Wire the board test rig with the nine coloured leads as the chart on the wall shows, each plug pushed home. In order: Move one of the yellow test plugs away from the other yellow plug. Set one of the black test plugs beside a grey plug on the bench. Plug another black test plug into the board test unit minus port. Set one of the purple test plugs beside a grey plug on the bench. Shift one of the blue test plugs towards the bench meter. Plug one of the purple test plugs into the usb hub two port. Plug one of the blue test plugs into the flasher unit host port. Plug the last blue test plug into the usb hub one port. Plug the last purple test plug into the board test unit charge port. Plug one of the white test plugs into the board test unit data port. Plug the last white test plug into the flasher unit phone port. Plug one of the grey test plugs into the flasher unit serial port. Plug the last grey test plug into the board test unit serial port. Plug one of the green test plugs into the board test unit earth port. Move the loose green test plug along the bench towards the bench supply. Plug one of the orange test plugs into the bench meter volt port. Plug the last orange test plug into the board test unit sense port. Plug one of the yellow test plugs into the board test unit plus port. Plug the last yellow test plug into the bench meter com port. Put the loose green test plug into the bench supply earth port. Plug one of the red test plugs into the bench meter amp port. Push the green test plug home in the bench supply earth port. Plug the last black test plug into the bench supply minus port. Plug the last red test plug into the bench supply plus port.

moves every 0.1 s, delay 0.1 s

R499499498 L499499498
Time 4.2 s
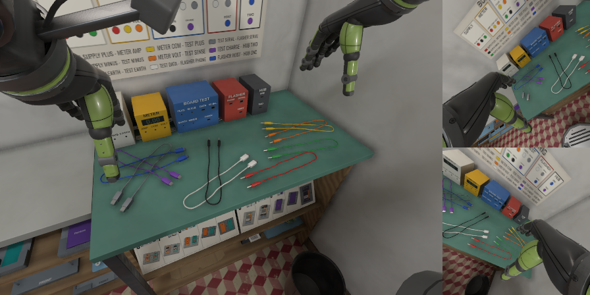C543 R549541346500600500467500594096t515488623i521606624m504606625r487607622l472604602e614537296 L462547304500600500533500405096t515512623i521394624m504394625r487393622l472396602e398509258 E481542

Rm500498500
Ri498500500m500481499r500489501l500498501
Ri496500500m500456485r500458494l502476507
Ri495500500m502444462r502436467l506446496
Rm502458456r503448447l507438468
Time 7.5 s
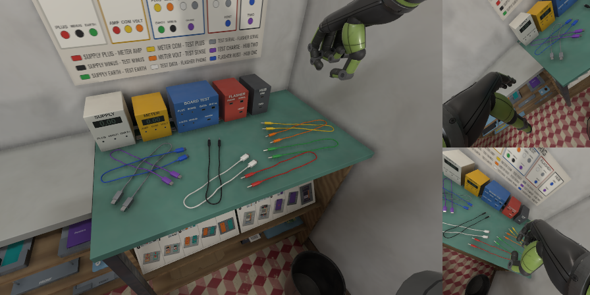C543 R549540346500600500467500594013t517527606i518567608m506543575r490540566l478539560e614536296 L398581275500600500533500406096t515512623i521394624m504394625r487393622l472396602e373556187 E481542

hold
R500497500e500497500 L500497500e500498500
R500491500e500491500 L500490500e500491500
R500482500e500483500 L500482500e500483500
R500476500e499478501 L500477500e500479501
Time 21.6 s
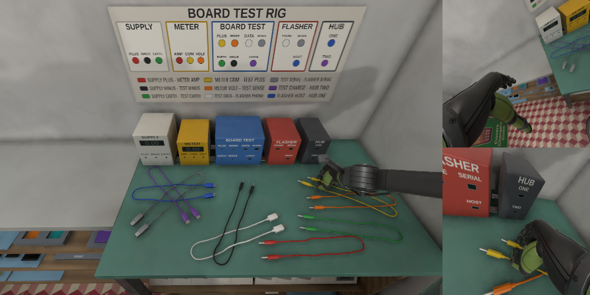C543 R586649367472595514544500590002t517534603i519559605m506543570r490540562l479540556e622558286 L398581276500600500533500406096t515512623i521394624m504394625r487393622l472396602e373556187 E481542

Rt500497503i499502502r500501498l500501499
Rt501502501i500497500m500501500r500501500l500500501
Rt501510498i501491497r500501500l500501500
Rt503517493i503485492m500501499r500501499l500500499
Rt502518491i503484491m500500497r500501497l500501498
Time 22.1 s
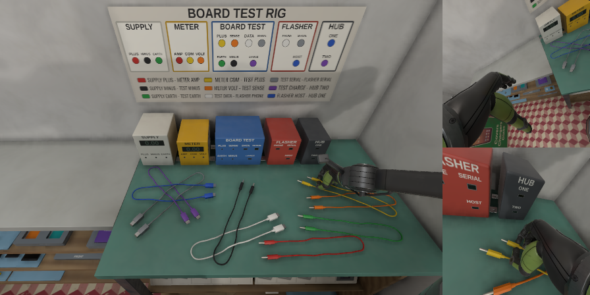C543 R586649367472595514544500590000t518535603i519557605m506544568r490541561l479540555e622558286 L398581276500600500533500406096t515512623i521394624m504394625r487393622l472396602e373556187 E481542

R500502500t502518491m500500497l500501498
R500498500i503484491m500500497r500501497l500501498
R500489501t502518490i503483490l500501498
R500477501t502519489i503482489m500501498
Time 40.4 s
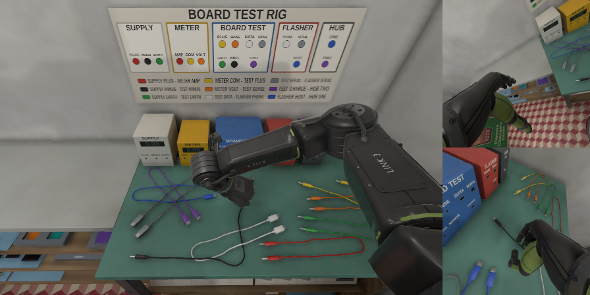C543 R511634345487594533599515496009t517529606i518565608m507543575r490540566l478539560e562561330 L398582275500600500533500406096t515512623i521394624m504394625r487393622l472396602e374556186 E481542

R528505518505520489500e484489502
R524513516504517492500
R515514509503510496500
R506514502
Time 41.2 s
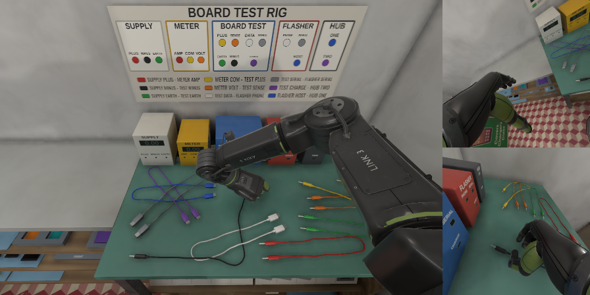C543 R525640354516590541593500464009t517529606i518565608m507543575r490540566l478539560e555559330 L398581275500600500533500406096t515512623i521394624m504394625r487393622l472396602e374556186 E481542

R502504507500501500500
R502509515500503500500
R501512516500504500500
R501512514500503500500
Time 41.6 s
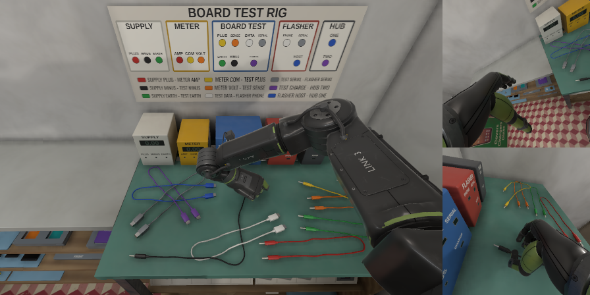C543 R525642358517590541593500462009t517529606i518565608m507543575r490540566l478539560e553561330 L398581275500600500533500406096t515512623i521394624m504394625r487393622l472396602e374556186 E481542

R501511508500502500500
R501508504
R501506501
R502505500
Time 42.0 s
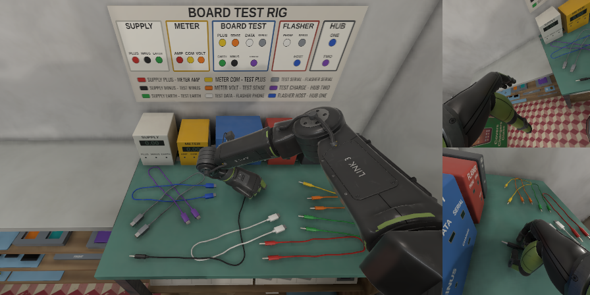C543 R525647362518590540591500459009t517529606i518565608m507543575r490540566l478539560e550565330 L398581275500600500533500406096t515512623i521394624m504394625r487393622l472396602e374556186 E481542

hold
R502503499
hold
hold
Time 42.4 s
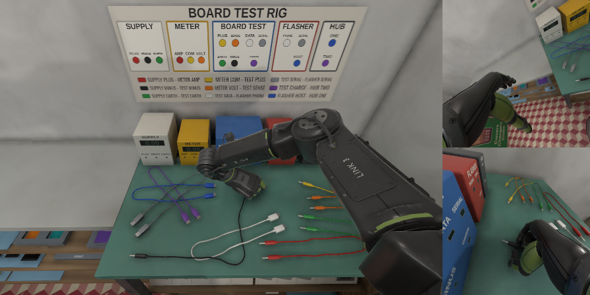C543 R525648363518590541591500459009t518530606i518565607m507543575r490540566l478539560e550565330 L398581275500600500533500406096t515512623i521394624m504394625r487393622l472396602e374556187 E481542

Rt499504501i500496501
hold
Rt500504501
Rt500503500i501495500
Ri501495500
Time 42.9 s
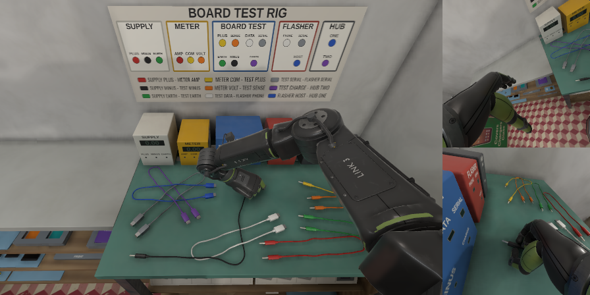C543 R525648363518590541591500459005t518533606i518562608m507543575r490540566l478539560e550565330 L398581275500600500533500406096t515512623i521394624m504394625r487393622l472396602e374556187 E481542

Rt499498500
Rt499496500i500496500
Rt499501499i500498499m500500499
Rt500510496i501491495m500500497r500501498l501500498
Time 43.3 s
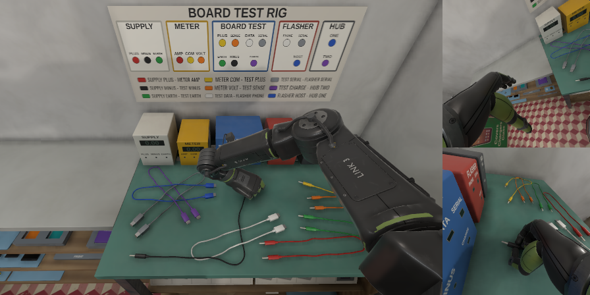C543 R526648363518590541591500459002t518532605i519557607m507543575r490540566l478539560e550565330 L398581275500600500533500406096t515512623i521394624m504394625r487393622l472396602e374556187 E481542

Rt501518491i503485490r500500497
R501500499t502519490i504484489m500500497r500500497l501501497
R501496499t502519490i504483489m500500497r500500497
R499486500500498500500i504482489m500500497r500500497l501500498
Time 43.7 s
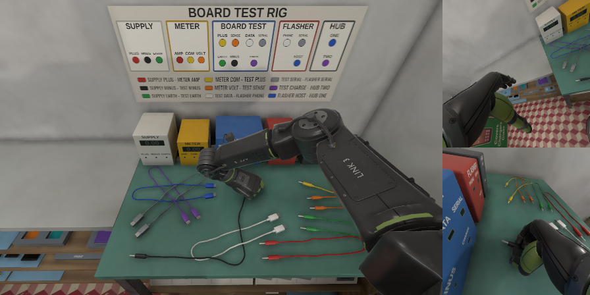C543 R525648362518590540591500459000t518536605i519556606m507543571r490540563l479540557e550565330 L398581275500600500533500406096t515512623i521394624m504394625r487393622l472396602e374556186 E481542

R495474502501494500500t501515492i503485491m500500497r500500497l500500498
R488471502502488500500t501511494i503489493m500500497r500500497l500500498
R481476501501482500500t500508496i502492495m500500497l500500498
R477485502501478499500m500500497r500501497l500501498
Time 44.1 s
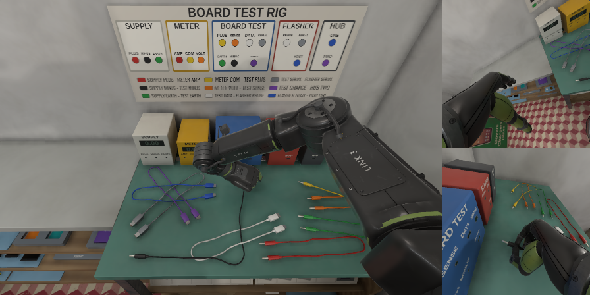C543 R521638363512589544596501472000t518536606i519555608m507543567r490540560l479540555e551559330 L398581275500600500533500406096t515512623i521394624m504394625r487393622l472396602e374556186 E481542

R476494503501478499500m500500497l500501498
R481504506500482500500
R490513511500490501500m500501498r500501498l500501498
R497516511500496500500
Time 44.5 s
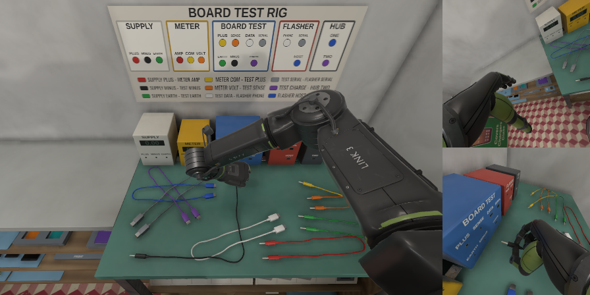C543 R511637366500589546600500501000t518536606i520556608m507543564r490541557l478541552e548556330 L398581275500600500533500406096t515512623i521394624m504394625r487393622l472396602e374556186 E481542

R500513508t501509495i501490494m500501499r500501499
R501507504t501508495i501491494m500501499r500502499
hold
hold
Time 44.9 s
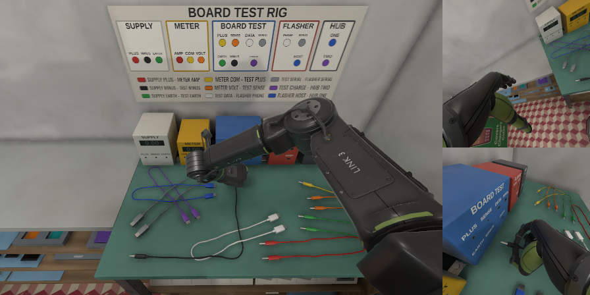C543 R510643369499589546600499503000t518535606i521555608m507545563r490543556l478542551e545559330 L398581275500600500533500406096t515512623i521394624m504394625r487393622l472396602e374556186 E481542

hold
hold
R502498504497503501500
R502496507493507502500
R502495508492508502500
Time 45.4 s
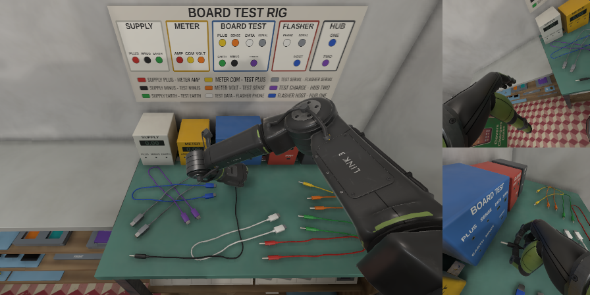C543 R511642370500590544600500501000t518535606i521555607m507545562r490543556l478542551e545560330 L398581275500600500533500406096t515512623i521394624m504394625r487393622l472396602e374556186 E481542

R503495508493507501500
R502496507496504500500
R502498506
hold
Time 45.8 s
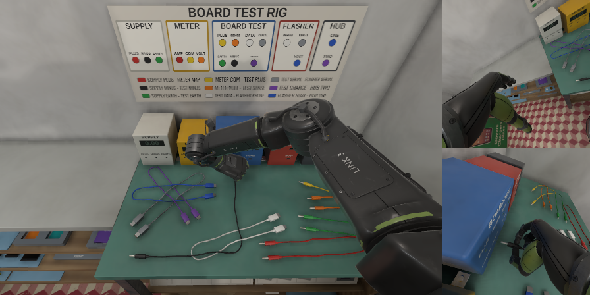C543 R511641373502594535600501491000t518535606i521555607m507545562r490543556l478542551e544560330 L398581275500600500533500406096t515512623i521394624m504394625r487393622l472396602e374556186 E481542

R501499501
hold
hold
R501499500t502509496
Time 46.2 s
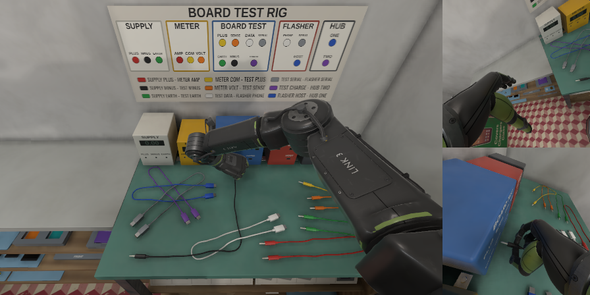C543 R511641374502594535600501491000t518535606i521555607m507545562r490543556l478542551e544560330 L398581275500600500533500406096t515512623i521394624m504394625r487393622l472396602e374556186 E481542

R500499502499501501500
R500499504
R501499506500500500500
R501499506
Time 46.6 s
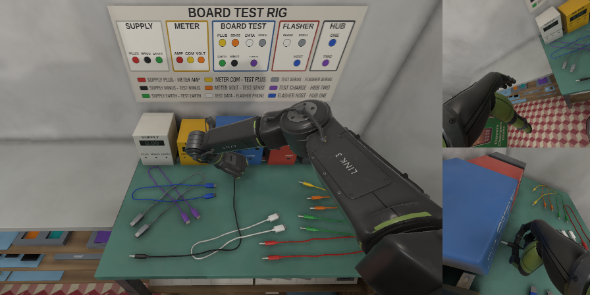C543 R511641375502594534599501490000t518535606i521555607m507545562r490543556l478542551e543561330 L398581275500600500533500406096t515512623i521394624m504394625r487393622l472396602e374556186 E481542

R501499504
hold
Rt503510495i500491494
Rt503512494i500489493
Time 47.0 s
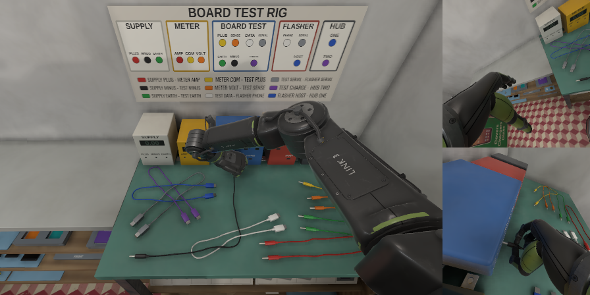C543 R511641377502594534600501490000t518535606i521555607m507545562r490543556l478542551e542561330 L398581275500600500533500406096t515512623i521394624m504394625r487393622l472396602e374556186 E481542

Rt503514492i500487491
R502499501t503517490i501484489
R502499502500499500500t503515491i502487491
R503499504t503517490i502485490
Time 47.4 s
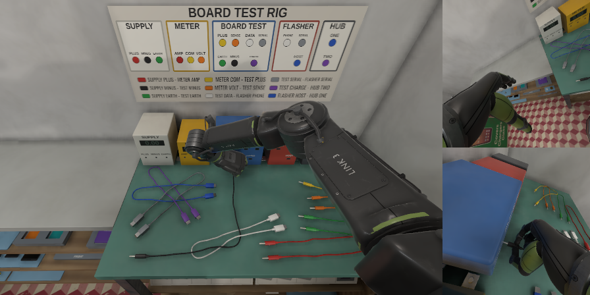C543 R511641377502594535600501491000t518535606i520555607m507545562r490543556l478542551e542561330 L398581275500600500533500406096t515512623i521394624m504394625r487393622l472396602e374556186 E481542

R504499505t504519489i504484489
R504499506500500500500t504520488i504483488
R503499506
R503500505
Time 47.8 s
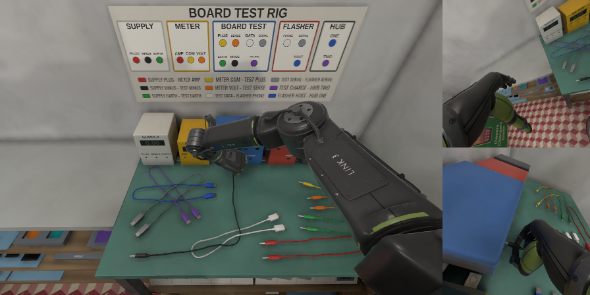C543 R511641379502594534600501492000t518535606i519555607m507545562r490543556l478542551e542561330 L398581275500600500533500406096t515512623i521394624m504394625r487393622l472396602e374556187 E481542

R503499507
R503499508
R503499509
R503499509
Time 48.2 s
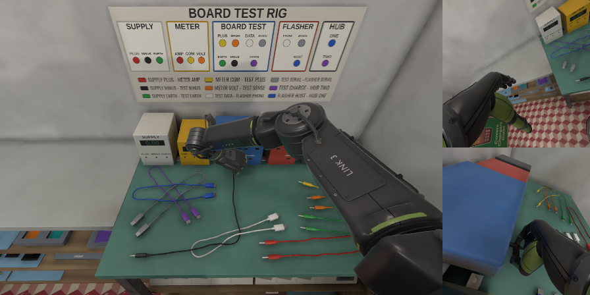C543 R511641380502594534600501492000t517536605i519555607m507545562r490543556l478542551e541562330 L398581276500600500533500406096t515512623i521394624m504394625r487393622l472396602e374555187 E481542

hold
hold
R503499501
R503499498
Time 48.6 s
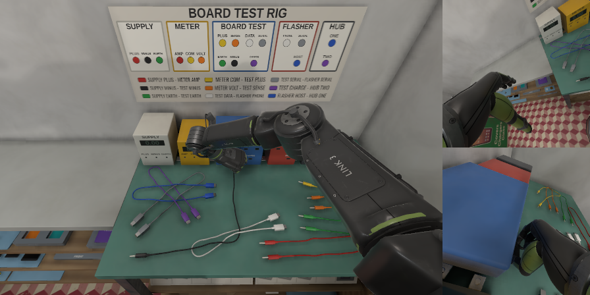C543 R511641381502594534600501492000t517536605i519555607m507545562r490543556l478542551e540562330 L398581276500600500533500406096t515512623i521394624m504394625r487393622l472396602e374555187 E481542

R503499497
R502499497
R502499498
R502499500
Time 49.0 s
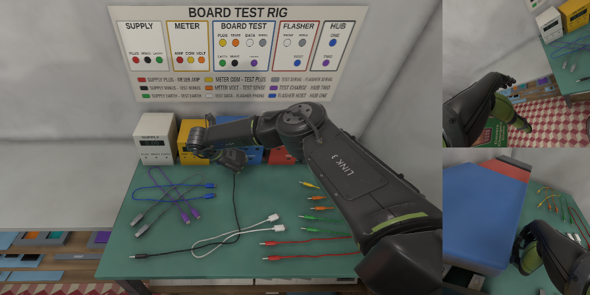C543 R511641380502594535600501492000t518536606i519555607m507545562r490543556l478542551e541561329 L398581275500600500533500406096t515512623i521394624m504394625r487393622l472396602e374555186 E481542

hold
hold
hold
Rt504515491i503487491
Rt501506497i501495497
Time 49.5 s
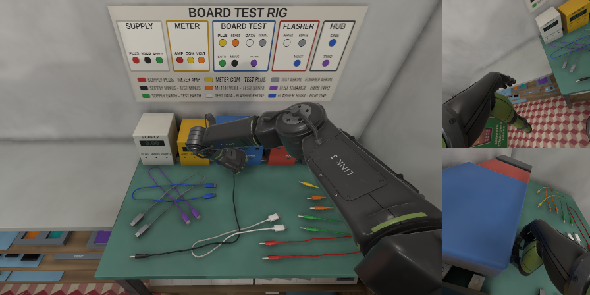C543 R511641380502594534600501492000t518536606i519555607m507545562r490543556l478542551e541562329 L398581275500600500533500406096t515512623i521394624m504394625r487393622l472396602e374556186 E481542

Rt500499500i500501500
Rt500496501i500503500
R502500500t500495501i499505500
Rt500494502i499507500m500499505r500498504l500498504
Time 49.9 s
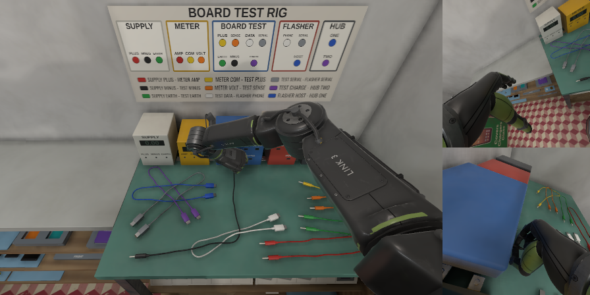C543 R511640381502594534600501492003t518533606i519557607m507545562r490543556l478542551e541561329 L398581275500600500533500406096t515512623i521394624m504394625r487393622l472396602e374556186 E481542

Rt500496500m500498507l500499503
Rt500500499m499499508r500498507l501498506
R501498499t500502499m499500506l501500503
R501493497m500500505r500500502l500500503
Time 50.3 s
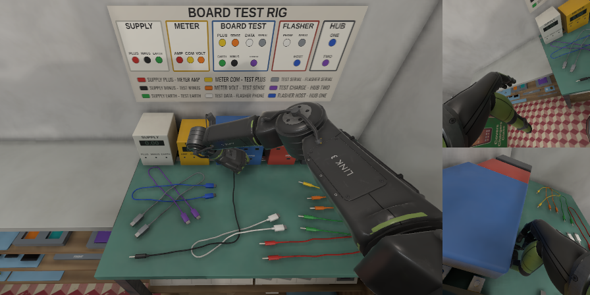C543 R511641380502594534600501492009t518529607i518563607m506543570r490541561l478540556e541562329 L398581275500600500533500406096t515512623i521394624m504394625r487393622l472396602e374556186 E481542

R501486495m500500502r500500502l500500502
R501480494t500501500m500500502r500500502
R501475491r500499503
R501470484l500500501
